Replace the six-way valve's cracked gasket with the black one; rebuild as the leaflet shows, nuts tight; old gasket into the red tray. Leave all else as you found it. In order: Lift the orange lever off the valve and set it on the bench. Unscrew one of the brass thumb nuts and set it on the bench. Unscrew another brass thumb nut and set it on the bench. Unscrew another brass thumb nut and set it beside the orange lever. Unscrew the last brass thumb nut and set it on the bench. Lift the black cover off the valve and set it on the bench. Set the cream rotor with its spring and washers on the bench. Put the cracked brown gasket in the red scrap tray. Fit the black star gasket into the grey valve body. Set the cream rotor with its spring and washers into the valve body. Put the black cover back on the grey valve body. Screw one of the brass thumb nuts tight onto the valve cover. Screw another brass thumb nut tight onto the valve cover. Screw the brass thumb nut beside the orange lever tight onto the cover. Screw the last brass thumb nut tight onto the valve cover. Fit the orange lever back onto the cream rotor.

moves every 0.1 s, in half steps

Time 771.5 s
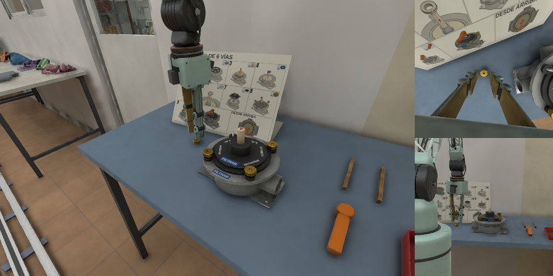C533 R485585398500600500550500413039e448395360

R500532500
R500534500
R500526500
R500514500
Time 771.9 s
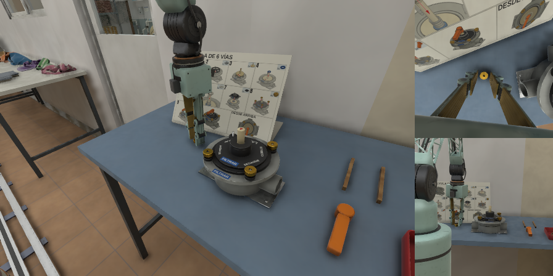C533 R485591398500600500550500413039e451399363

hold
hold
R500500500500500500473
hold
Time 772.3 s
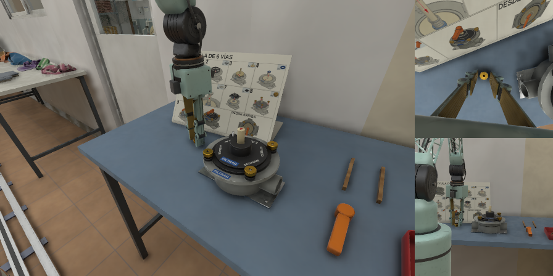C533 R485592398500600500550500413035e451400363

hold
hold
hold
hold
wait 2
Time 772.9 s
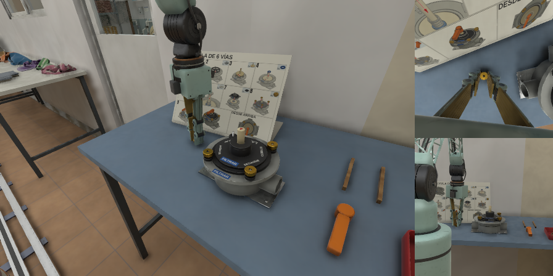C533 R485592398500600500550500413022e451400364

R501496498500490500500
R501490498500476500500
R502484496500458500500
R505478496500442500500
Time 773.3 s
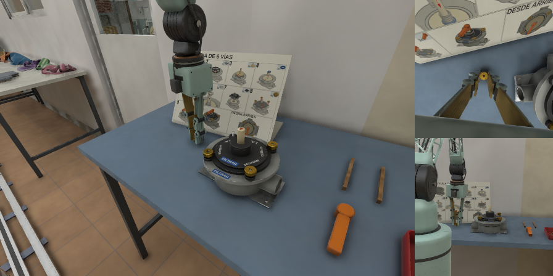C533 R485590398500600500565500424022e450398362

R512470490500432500500
R516464486500428500500
R524460481499428502500
R529460474499426502500
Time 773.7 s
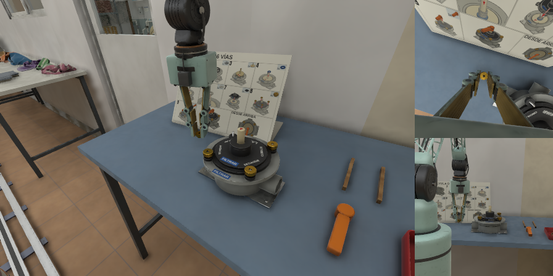C533 R489583395500600500595500468022e449393357

R533460472500426500500
R533464470498426499500
R533466470498426499500
R533466470498428499500
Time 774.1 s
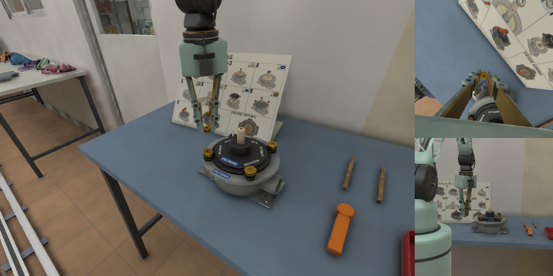C533 R496574389499600500597501524022e450389348

R533468470498430499500
R533470470498430499500
R536470469498428499500
R536470469500430500500
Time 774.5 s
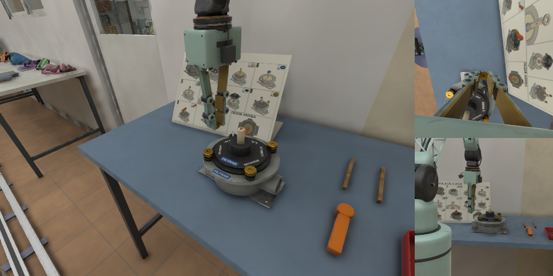C533 R504567382500600500571500571022e451385341

R535474471500428500500
R533476470498426499500
R530482473499426497500
R527488478499426497500
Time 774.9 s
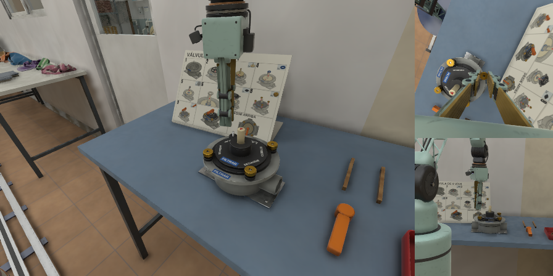C533 R511562376499600500522500598022e452383335

R520498483498428499500
R513506489498432499500
R507512495500448500500
R502510496500466500500
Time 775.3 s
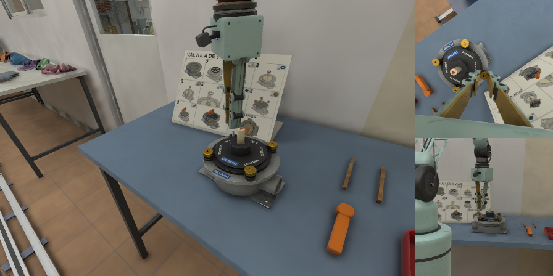C533 R514563373500600500473500596022e455384334

R501506498500482500500
hold
hold
R500502500
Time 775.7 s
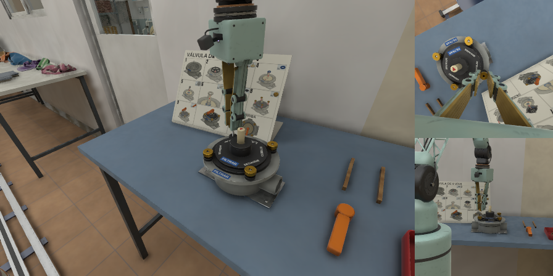C533 R514564373500600500466500594022e455385334

R500506500
R500510500
R500512500501500498500
R500514500
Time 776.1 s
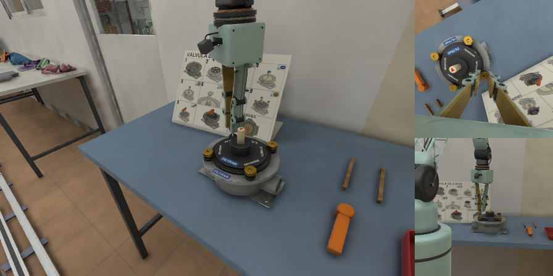C533 R514566373500600500466500594022e456386335

R500514500
R500514500
R500512500499502502500
R500506500499514502500
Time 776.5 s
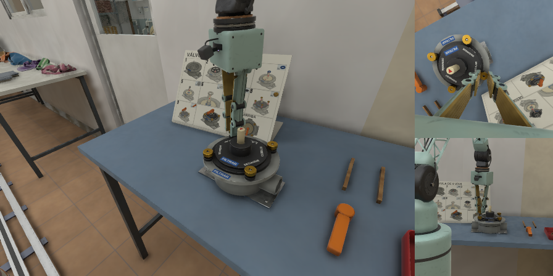C533 R514568373500600500468500595022e457387336

R501504498500530500500
R501504498500552500500
R500504500500572500500
R500504500500582500500
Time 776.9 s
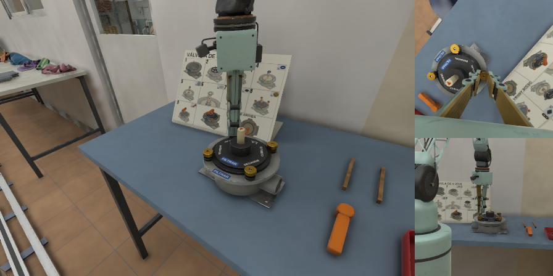C533 R514568373500600500511500599022e457387336

R500504500500582500500
R501504498500582500500
R501504498500582500500
R501504498500582500500
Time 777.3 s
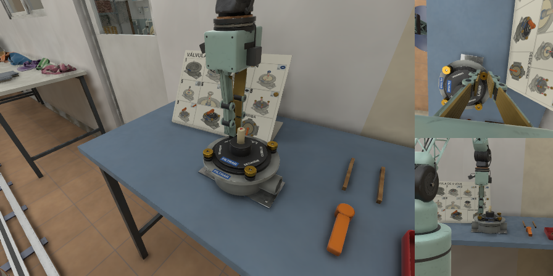C533 R514568373500600500566500575022e458387336

R500504500500584500500
R500504500500584500500
R501504498500582500500
R501504498500582500500
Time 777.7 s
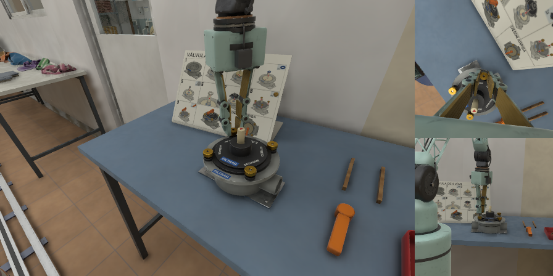C533 R514569373500600500598500522022e458387336

R501504498500582500500
R500502500500582500500
R501502498500582500500
R501502498500584500500
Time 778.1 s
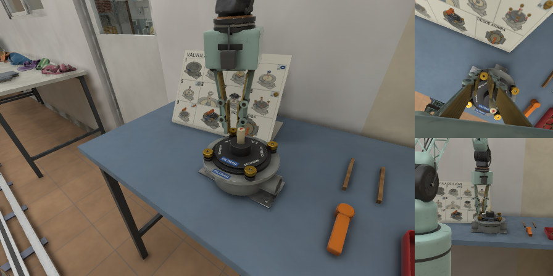C533 R514569373500600500592500460022e457387336

R501502498500584500500
R501502498500582500500
R501502498500582500500
R501502498500582500500
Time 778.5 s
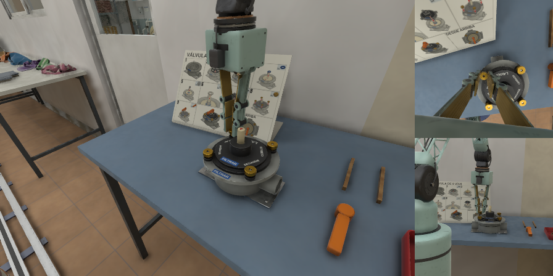C533 R514569373500600500551500414022e458387336

R500502500500582500500
R501502498500584500500
R501502498500584500500
R501502498500582500500
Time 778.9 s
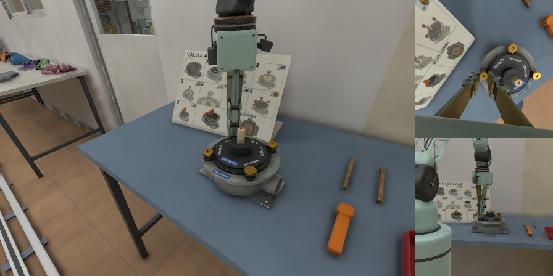C533 R514569373500600500491500400022e458387336

R501502498500582500500
R501502498501584498500
R501502498500582500500
R501502498500580500500
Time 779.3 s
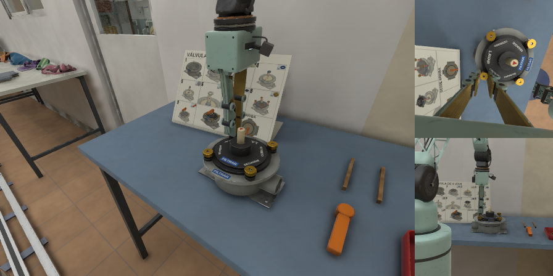C533 R514569373500600500435500424022e458387336

R501502498500580500500
R501502498500580500500
R501502498500580500500
R501502498501580498500
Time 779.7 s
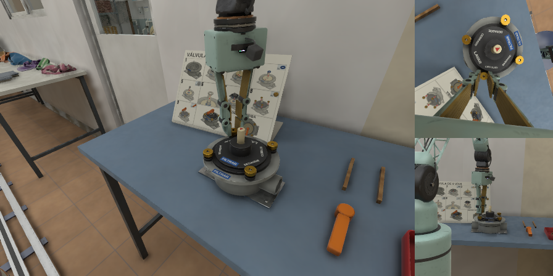C533 R514569373500600500403500474022e458387336

R501502498500580500500
R501502498500580500500
R501502498500580500500
R501502498500582500500
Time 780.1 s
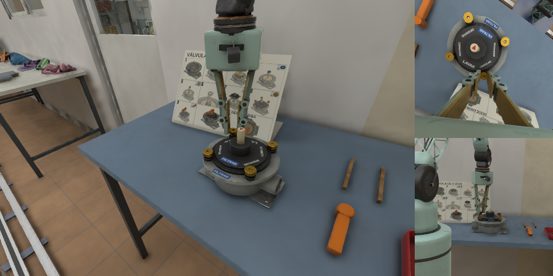C533 R514569373500600500406500534022e458387336

R501502498500580500500
R501502498500564500500
R501502498500542500500
R501502498500522500500
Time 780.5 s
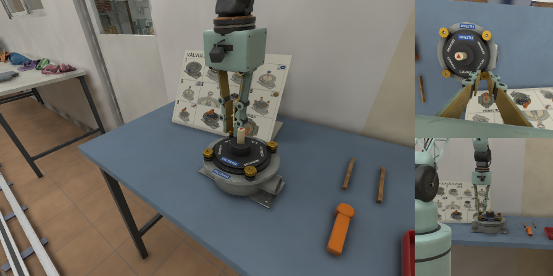C533 R514569373500600500427500569022e458387336

hold
hold
R501502498500500500513
hold
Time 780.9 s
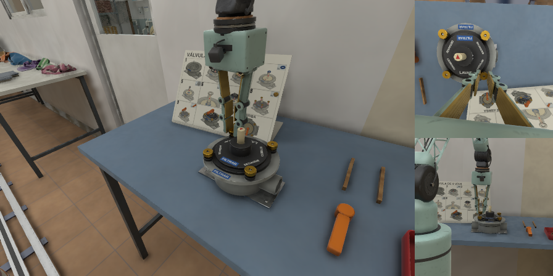C533 R514569373500600500428500570027e458387336

hold
R500500500
hold
R500500500500488500500
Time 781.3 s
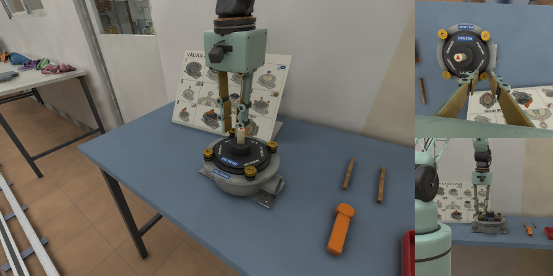C533 R515569373500600500428500569035e458387336

R500500500500472500500
R500500500500450500500
R500500500500432500500
R500500500500422500500
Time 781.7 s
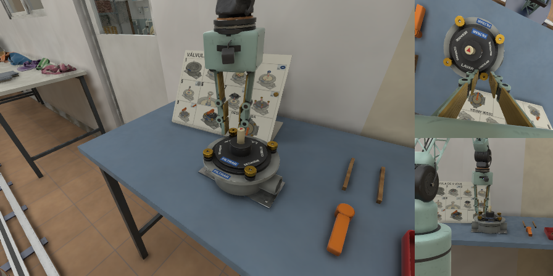C533 R514569373500600500406500533035e458387336

R500500500500420500500
R500500500500422500500
R500500500500422500500
R500500500500420500500
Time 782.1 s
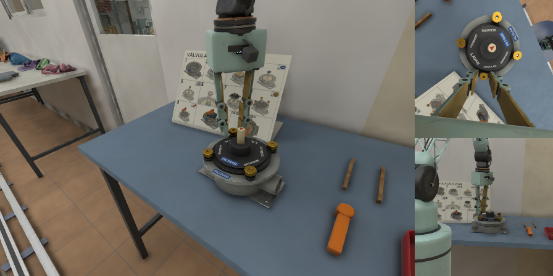C533 R514569373500600500404500473035e458387336

R500500500500420500500
R500500500500422500500
R500500500500422500500
R500500500500420500500
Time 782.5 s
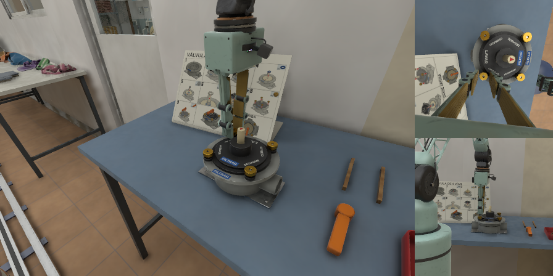C533 R514569373500600500436500423035e458387336

R502500501500420500500
R502500501500422500500
R500500500500422500500
R498500499500422500500
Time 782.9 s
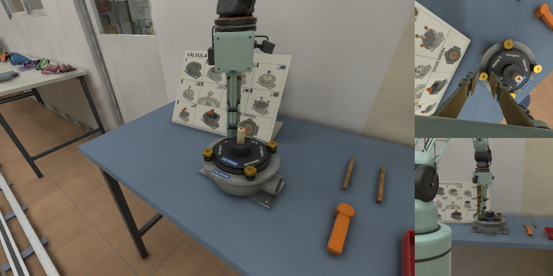C533 R515569373500600500492500400035e458388336

R500498500500422500500
R500500500500420500500
R500500500500420500500
R500500500500420500500
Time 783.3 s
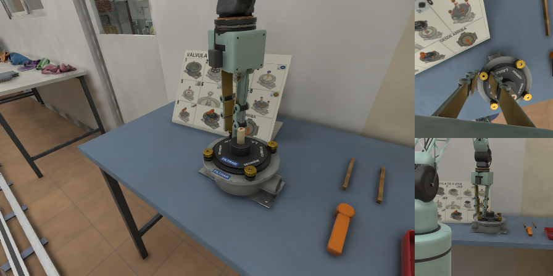C533 R515569373500600500550500414035e458388336

R500500500500422500500
R500500500500422500500
R500500500500422500500
R500500500500420500500
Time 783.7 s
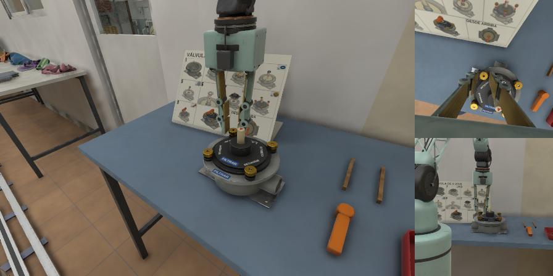C533 R515569373500600500591500458035e458388336

R500500500500420500500
R500500500500422500500
R500500500500422500500
R500500500500422500500
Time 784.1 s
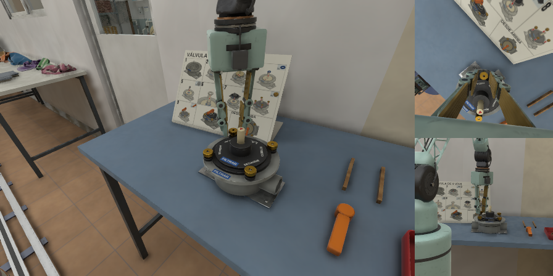C533 R515569373500600500599500517035e458388336

R500500500500420500500
R500500500500420500500
R500500500500422500500
R500500500500422500500
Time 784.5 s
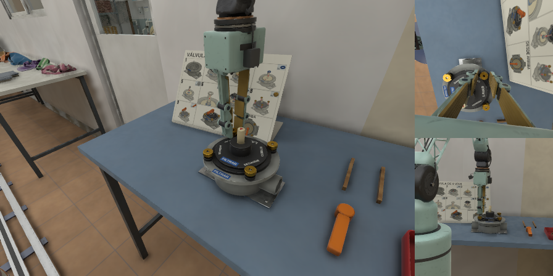C533 R515569373500600500571500570035e458388336

R500500500500420500500
R500498500500420500500
R500498500500422500500
R500500500500432500500
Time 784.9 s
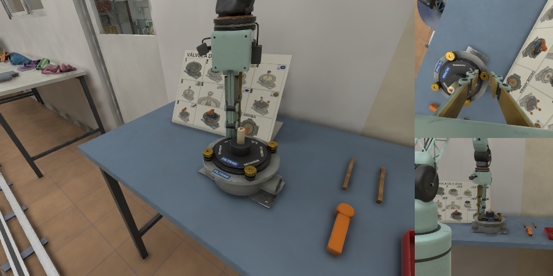C533 R515569373500600500519500598035e458387336

R500502500500448500500
R500500500500468500477
hold
hold
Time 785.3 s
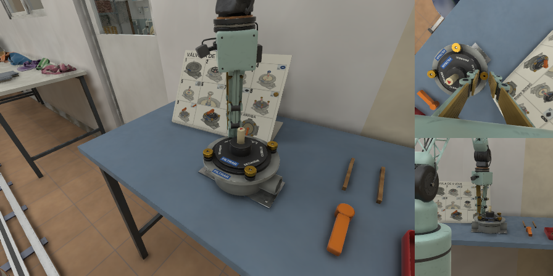C533 R515569373500600500499500600026e458387336

hold
R500500500500500500500
hold
R500500500500506500500
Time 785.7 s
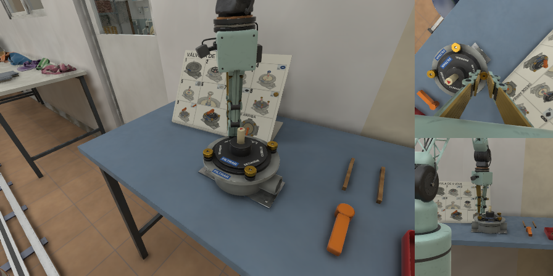C533 R515569373500600500500500600022e458387336

R500500500500520500500
R500500500500540500500
R500500500500560500500
R500500500500574500500
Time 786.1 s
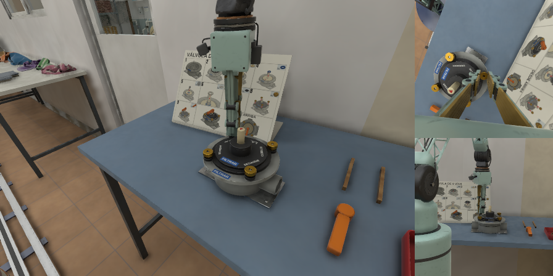C533 R515569373500600500535500594022e458387336

R500500500500578500500
R500500500500578500500
R500500500500578500500
R500500500500580500500
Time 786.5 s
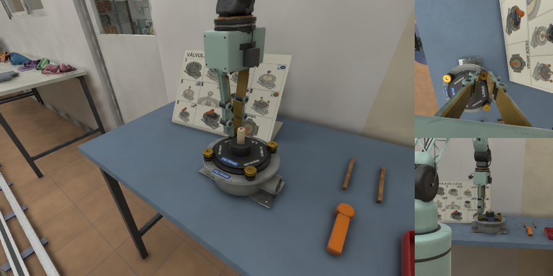C533 R515569373500600499582501557022e458387336

R500500500501580498500
R500500500501578498500
R500500500500578500500
R500500500500580500500
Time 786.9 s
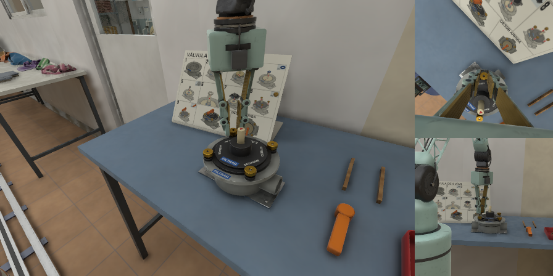C533 R514569373500600500600500500022e458387336

R500500500500580500500
R500500500500578500500
R500500500500578500500
R500500500500580500500
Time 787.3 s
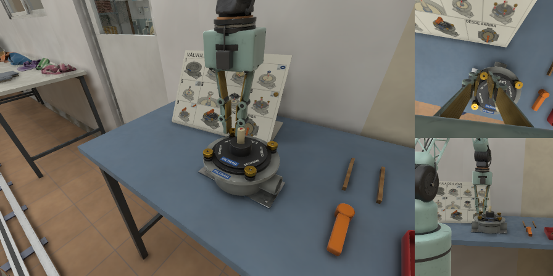C533 R514569373500600500582500443022e458387336

R500500500500580500500
R500500500500580500500
R500500500500580500500
R500500500500578500500
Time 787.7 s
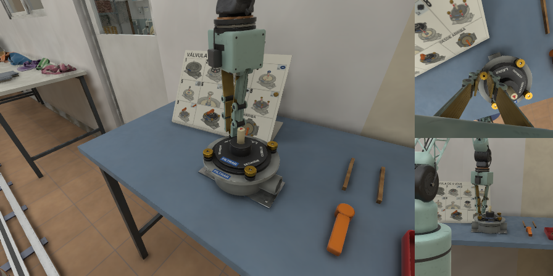C533 R514569373500600500534500406022e458387336

R500500500500578500500
R500500500500580500500
R501500498500580500500
R501500498500578500500
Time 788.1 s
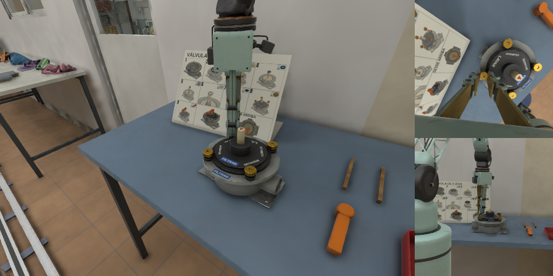C533 R514569373500600500475500403022e458387336

R500500500500578500500
R500500500500580500500
R501500498500580500500
R501500498500580500500
